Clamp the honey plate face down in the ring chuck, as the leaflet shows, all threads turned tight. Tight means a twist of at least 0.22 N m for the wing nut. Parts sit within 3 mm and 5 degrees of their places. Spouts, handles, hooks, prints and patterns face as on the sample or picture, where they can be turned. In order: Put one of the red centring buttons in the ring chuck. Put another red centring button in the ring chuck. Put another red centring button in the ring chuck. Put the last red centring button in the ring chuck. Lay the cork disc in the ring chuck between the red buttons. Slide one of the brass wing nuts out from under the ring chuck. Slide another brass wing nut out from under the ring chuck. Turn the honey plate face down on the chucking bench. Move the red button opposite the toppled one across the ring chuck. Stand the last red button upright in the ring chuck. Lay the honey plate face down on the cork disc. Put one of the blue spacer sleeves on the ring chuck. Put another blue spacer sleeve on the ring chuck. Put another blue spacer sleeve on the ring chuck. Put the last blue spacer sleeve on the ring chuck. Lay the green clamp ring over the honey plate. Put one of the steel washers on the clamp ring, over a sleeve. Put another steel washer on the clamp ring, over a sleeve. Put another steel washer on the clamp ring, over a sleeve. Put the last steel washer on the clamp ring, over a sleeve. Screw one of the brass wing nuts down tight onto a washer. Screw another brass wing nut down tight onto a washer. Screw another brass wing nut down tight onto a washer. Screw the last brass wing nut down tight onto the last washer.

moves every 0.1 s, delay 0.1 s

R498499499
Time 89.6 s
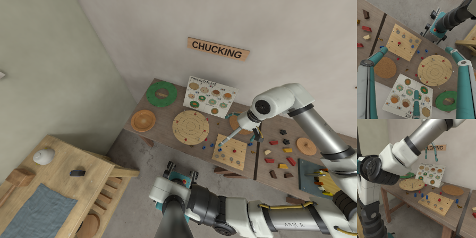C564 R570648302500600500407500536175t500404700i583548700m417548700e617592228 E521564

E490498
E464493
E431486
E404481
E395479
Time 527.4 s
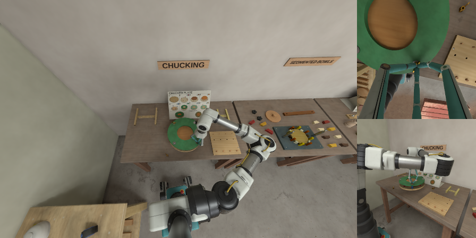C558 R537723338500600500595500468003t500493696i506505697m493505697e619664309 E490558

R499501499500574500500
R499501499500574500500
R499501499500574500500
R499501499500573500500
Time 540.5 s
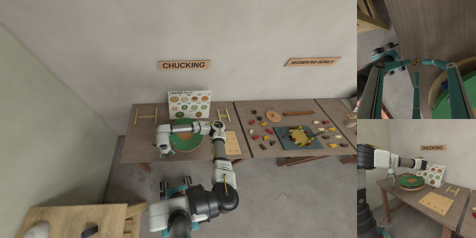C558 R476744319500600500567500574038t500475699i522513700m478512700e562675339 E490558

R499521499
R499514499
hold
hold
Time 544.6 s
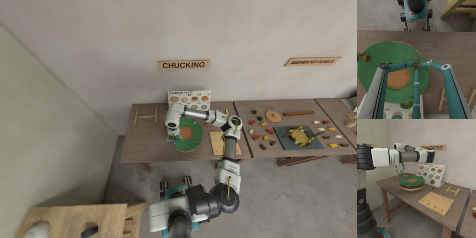C558 R491712338500600500410500543010t500488698i509506698m490505698e578656337 E490558

Ri486489493
R499499499
hold
hold
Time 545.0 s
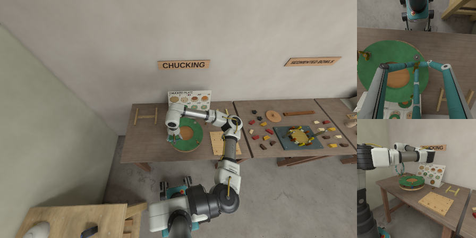C558 R491712338500600500409500541010t500488698i509505698m490506698e578655337 E490558

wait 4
R499506496
R499513494
R499519492
R498520492
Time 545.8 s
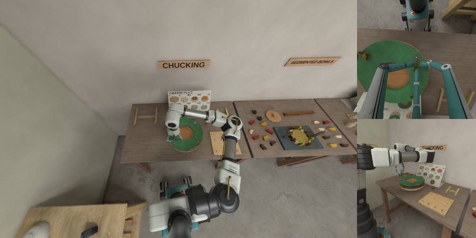C558 R491713337500600500409500542010t500488698i509505698m490506698e578656337 E490558

R498518493500500501500
R498515495i487489494m516485492
R499510497
hold
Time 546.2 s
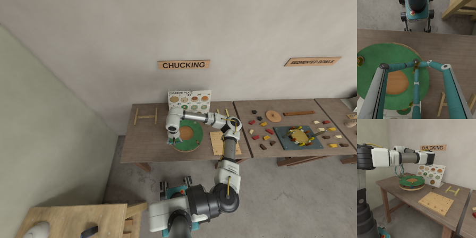C558 R491719335499600500409499542010t500488698i509505698m490505698e579659337 E490558

hold
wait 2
R499500499
R499502499
R499505499500500499500
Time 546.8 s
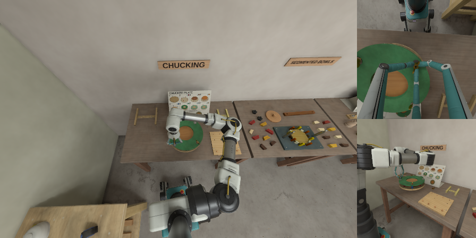C558 R491721335499600500409499542010t500487698i509505698m490505698e579660337 E490558

R499506499
R499507499
R499505499
hold
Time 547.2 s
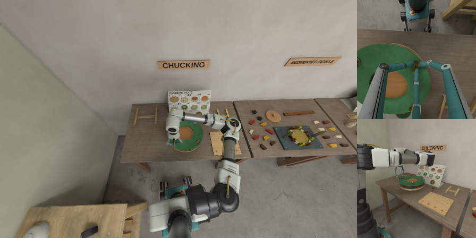C558 R491723335500600500409500542010t500487698i509505698m490505698e579661337 E490558

R499499499
hold
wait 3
Ri488490495m515485492
R500499499501505500500t499520493i482487492m520482489
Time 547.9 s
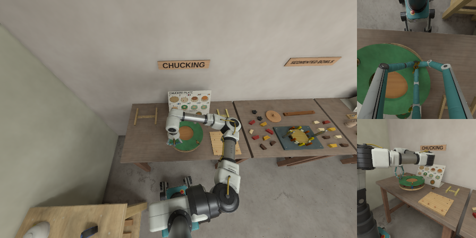C558 R491723335500600500409500542010t500487698i509505698m490505698e578661337 E490558

R500499499501524500500t499527489i473482486m529477483
R500499499500546500500t499529488i472481485m530476482
R500500499500563500500i471482484m530476481
R500500499500571500500
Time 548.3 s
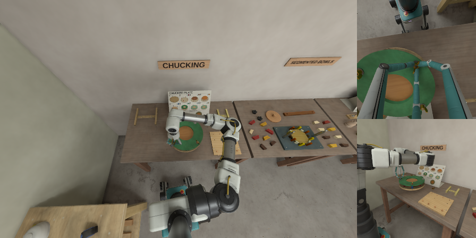C558 R491723335500600500424500565009t500488698i509504698m491505698e579662337 E490558

R500500499500573500500
R500499499500574500500
R500499499500574500500
R500499499500574500500
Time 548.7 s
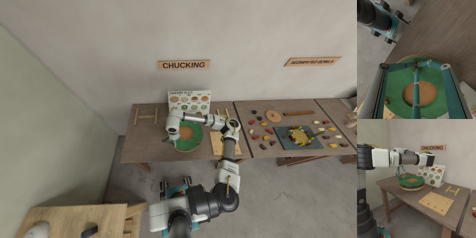C558 R491723336500600500492500600009t500488698i509504698m491505698e578663337 E490558

R500500499500574500500
R500500498501574501500i471483485m529475482
R500500498501574500500e503501499
R500500498501574500500
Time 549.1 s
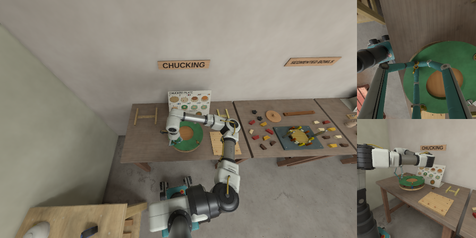C558 R491723336500600500566500575009t500488698i509504698m491505698e579664336 E490558

R500500498500574500500
R500500498500574500500
R500500498500574501500i471484485m528474482
R500500498500574500500
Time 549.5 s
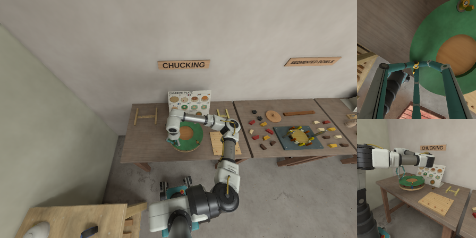C558 R492723335500600500600500505009t500488698i509504698m491505698e579664336 E490558

R499500498500574500500
R499499498500574500500
R499499498500574500500
R499500498500574500500
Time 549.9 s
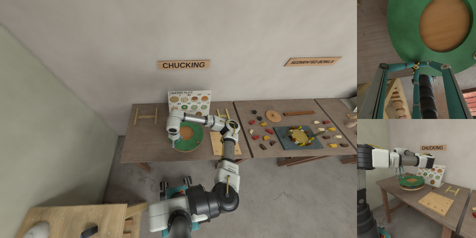C558 R492723335500600500573500432009t500488698i509504698m491505698e579666336 E490558

R498500498500574500500e501497500
R498500498500575500500e503488500
R498500499500575500500
R499499499500575500500
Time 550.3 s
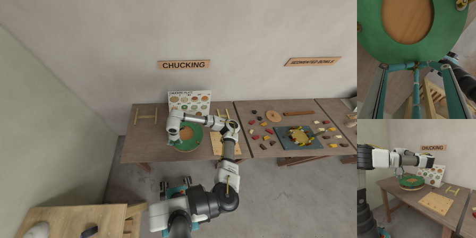C558 R491723335500600500502500400009t500488698i509504698m490505698e578666336 E490558

R498500499500574500500
R499500499500574500500i473484486m529474481
R499500500500574500500
R499500500500569500500t500520492i481488491m522482488e503503499
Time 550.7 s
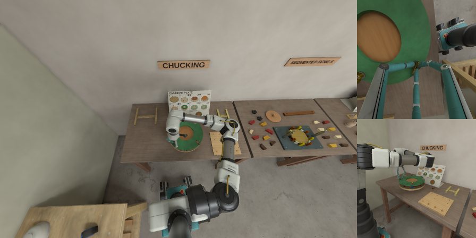C558 R491723335500600501429500429009t500488698i509504698m490505698e578665337 E490558

R499500500500549500500t500506498i494497498m506494497
R500500500500526500500t500499500i501500500m499500500
R500500499500508500500t500499500i501501500
R501499500500497500500t500498500i501501500m498500500
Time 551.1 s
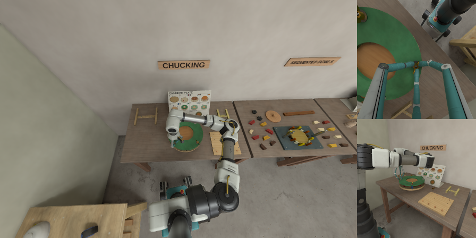C558 R491724335500600500404500473013t500486698i511505698m490507698e578665337 E490558

R501499499500486500500t500498500i501501500m497500500
R500499500500475500500t500493500i507504500m492502500
R500499499500458500500t500487501i514508501m485506501
R499499499500444500500i517510501m484508501
